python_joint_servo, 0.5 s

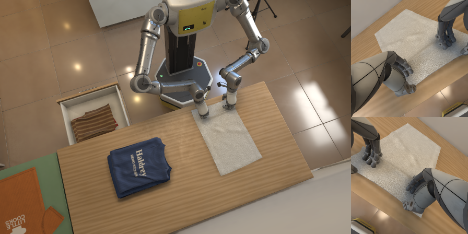R joints 61 46 -91 114 38 -63 94, 558 -83 827, -27 8 -96, 96 9 -26, 33, tips 15 26 134, 25 75 135, 7 75 135, -12 76 131. L joints 35 32 -56 112 29 -85 68, 555 76 826, -26 -9 -96, -96 8 26, 33, tips 15 -26 134, 25 -75 136, 6 -75 136, -11 -76 132. Torso joints 773. Base. Camera 1081 -469 2459, -31 11 -94, 33 94 0
right.servo_j([1.073, 0.796, -1.597, 1.986, 0.663, -1.095, 1.635])
right.gripper.move(0.033)
right.move_thumb(0.015, 0.026, 0.134)
right.move_index(0.025, 0.075, 0.135)
right.move_middle(0.007, 0.075, 0.135)
right.move_ring(-0.012, 0.076, 0.131)
left.servo_j([0.603, 0.560, -0.980, 1.950, 0.503, -1.478, 1.179])
left.gripper.move(0.033)
left.move_thumb(0.015, -0.026, 0.134)
left.move_index(0.025, -0.075, 0.136)
left.move_middle(0.006, -0.075, 0.136)
left.move_ring(-0.011, -0.076, 0.132)
torso.move(0.773)
base.move(0.000, 0.000, 0.000)

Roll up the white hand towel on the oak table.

right.servo_j([1.042, 0.806, -1.600, 2.043, 0.614, -1.130, 1.672])
right.move_thumb(0.015, 0.027, 0.134)
right.move_ring(-0.011, 0.075, 0.131)
left.servo_j([0.565, 0.569, -0.993, 2.007, 0.469, -1.499, 1.203])
left.move_thumb(0.014, -0.026, 0.134)
left.move_index(0.024, -0.075, 0.135)
left.move_middle(0.006, -0.076, 0.135)
left.move_ring(-0.011, -0.077, 0.132)
